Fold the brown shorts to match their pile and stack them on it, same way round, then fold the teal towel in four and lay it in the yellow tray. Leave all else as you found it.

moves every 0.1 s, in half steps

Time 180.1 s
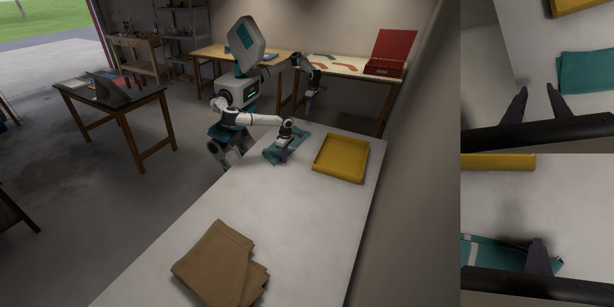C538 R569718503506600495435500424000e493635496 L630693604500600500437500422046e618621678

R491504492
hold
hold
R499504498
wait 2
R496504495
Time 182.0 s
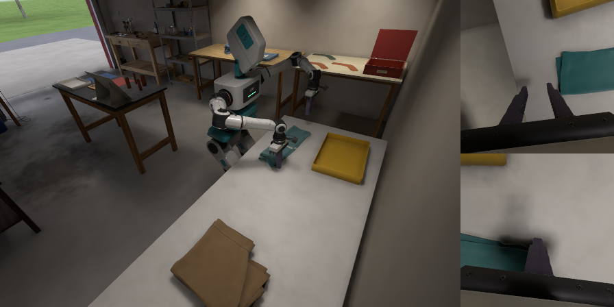C538 R559718492506600495435500424000e482636494 L630693604500600500437500422046e618621678

R486504485
R489504488
R491504492
hold
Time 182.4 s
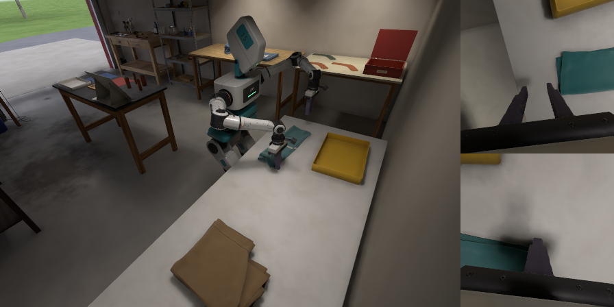C538 R557718490506600495435500424000e480636493 L630693604500600500437500422046e618621678

hold
hold
R498500497 L501502492
R498496497 L504504485
R499490498 L505508474497500500500
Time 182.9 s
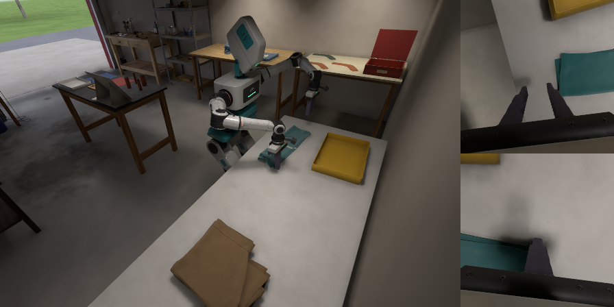C538 R557718489505600495435500424000e479636493 L631694602500600500437500422046e618621676

R500482500 L506510468
R500482500 L506512465497500500500
R499486498 L506514465497500500500
R496488498500500503500 L505516466496500498500
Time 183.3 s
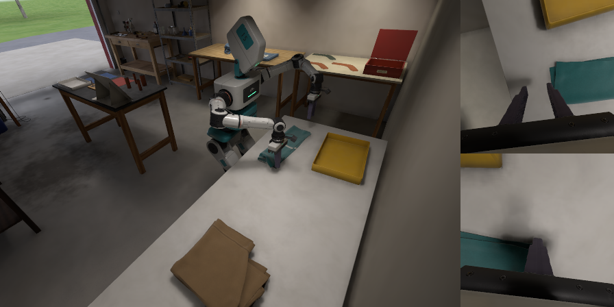C538 R556714489505600495435500424000e479635494 L632696594500600498437498422046e619622670

R490488497501500504500 L505518466496500498500
R485490496500500507500 L506520468496500498500
R479492496502500509500 L504520469496500498500
R477494500502500509500 L504522469496500498500
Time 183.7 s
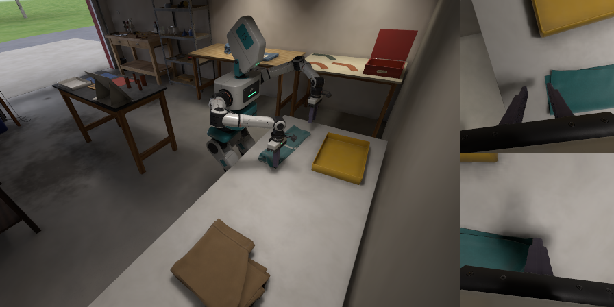C538 R553712489500600496436497424000e479634494 L633701587501600495437497422046e619624665

R476498501499500508500 L503522470496500498500
R475502507499500506500 L501522469
R474506509 L501522469
R476512511 L502522473
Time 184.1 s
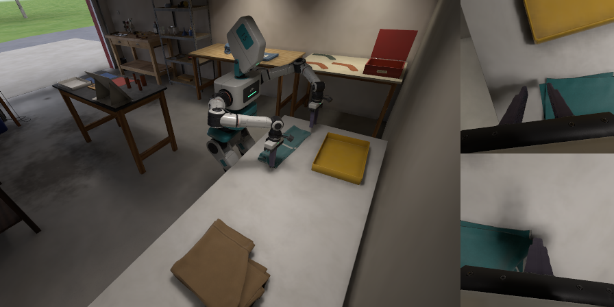C538 R547713490497600496436495424000e476634494 L633706581502600494437496422046e620626658

R480518510 L503526478
R489522508 L502526486
R495524504 L501522494
R500520500e503498500 L500514497
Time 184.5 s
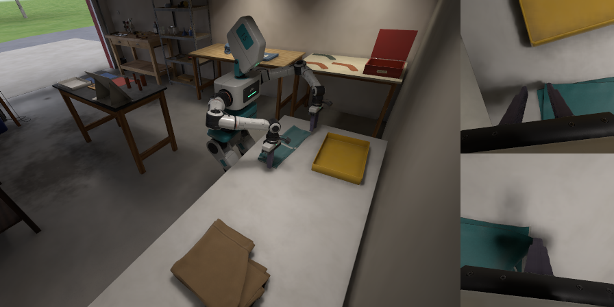C538 R545717492496600496436495424000e474636493 L633711578502600494437497422046e620629655

R500514500 L500510497
R500506500 L500506500
hold
hold
hold
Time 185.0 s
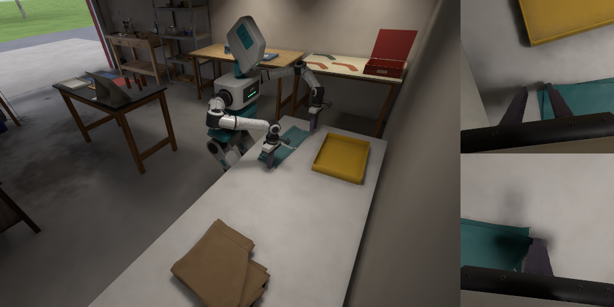C538 R545718492497600496436495424000e474635493 L633712578502600494437496423046e620630655

R502504496 L500502500
R505504494 L500506500
R508502491 L500510500
R510502487 L500514500
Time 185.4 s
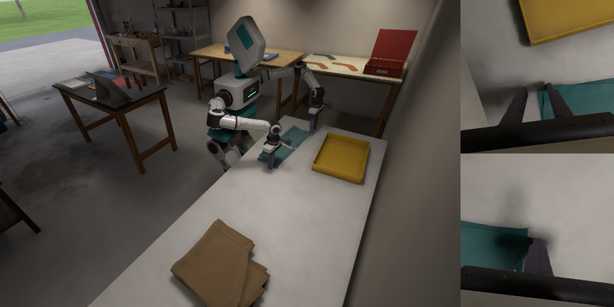C538 R546718490497600496436495424000e475635493 L633713578502600494437496422046e620630655

R512504486 L500514500
R513502488 L502514499
R515502486 L500514497
R515504486 L499514498
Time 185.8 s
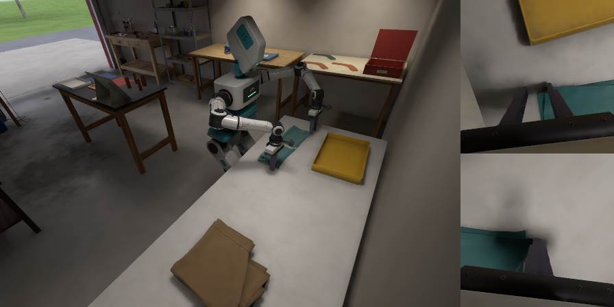C538 R549718487496600496436495424000e478635493 L633716578502600494437496423046e620632654

R513502490 L500512500
R511502492 L500512500
R508502494 L500510500
R505502496
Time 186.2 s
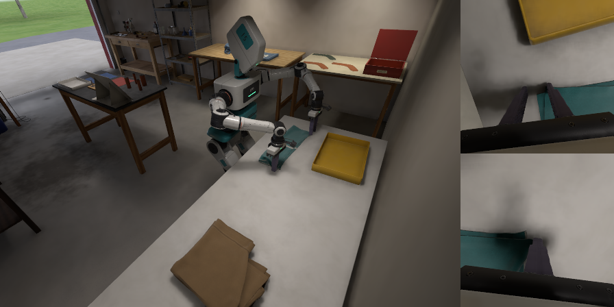C538 R551718486496600496436495424000e480636494 L633718578502600494437496423046e621633654

hold
R503502498
L500506500
hold
hold
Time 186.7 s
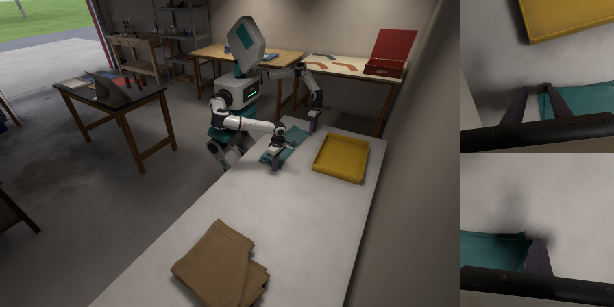C538 R551718486497600496436495424000e480636494 L633718578502600494437496423046e621633654

R500498500
R500492500
hold
hold
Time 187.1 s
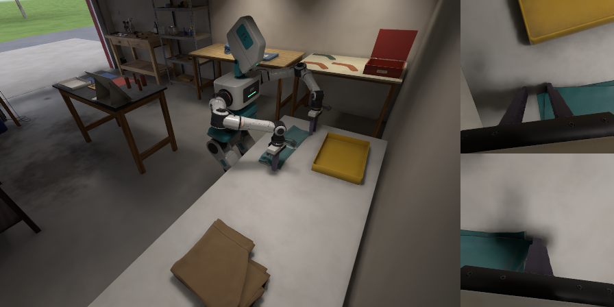C538 R551717486497600496436495424000e480635494 L633718578502600494437496423046e621633654

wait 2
R500496500 L502506503
R498490501502500499500 L504506505
R496484505503498498500 L505506506
R493480508503498498500 L507506510
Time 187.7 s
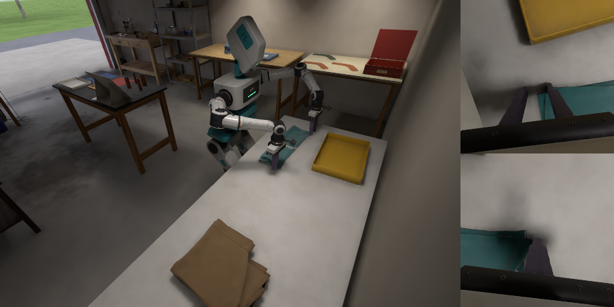C538 R551715486498600497436496423000e479635494 L634718578501600493437496423046e621633655

R493478508503498498500 L507506512
R493480510503498498500 L507506512
R492482513505500496500 L506506511
R491480512505500496500 L506504511
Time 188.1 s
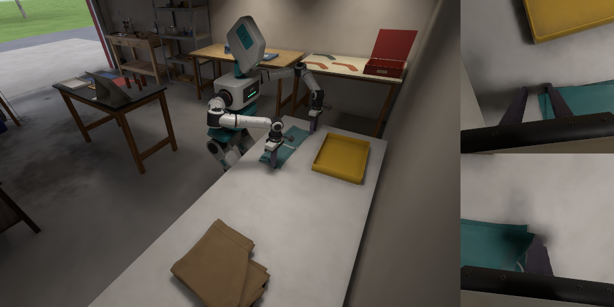C538 R549711489500600500437500423000e475634494 L635718580501600493437495423046e621633656

R494480512505500496500 L506504511
R494482515504500499500 L507506510
R492486516504500499500 L507506510e500496503
R493486518505500496500 L506506511e500494503
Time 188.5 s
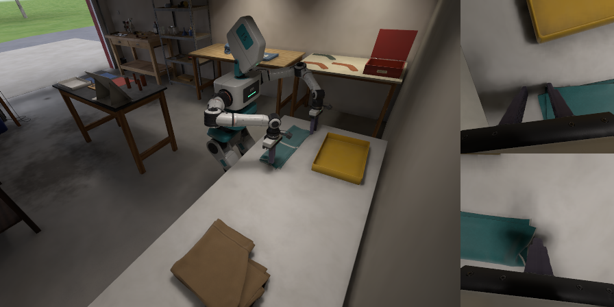C538 R547707492502600503437503423000e471634494 L636718581501600493437496423046e621633657

R495488516 L504506509
R495490514503500498500 L503506508
R496494511
R498496507 L502504506
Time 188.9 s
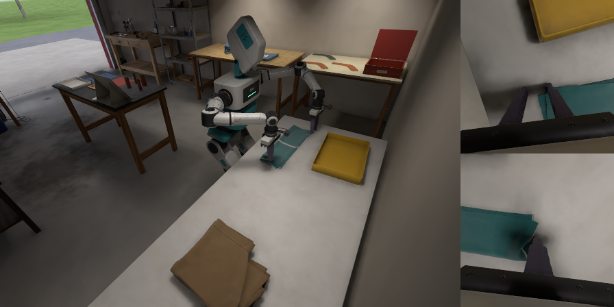C538 R546704495505600505437506423000e468633494 L636718582501600493437496423046e621632658

hold
hold
R500500500
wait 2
R509500498
